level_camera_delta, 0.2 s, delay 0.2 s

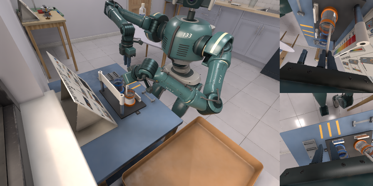R -50 454 770, 0 100 0, 60 0 -80, 22. L -39 422 561, -43 70 57, -79 0 -61, 7. Base. Camera 599, 4 67 74, 100 -7 0

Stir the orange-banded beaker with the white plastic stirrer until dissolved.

R500500500 L534499498500500500493 B500500500
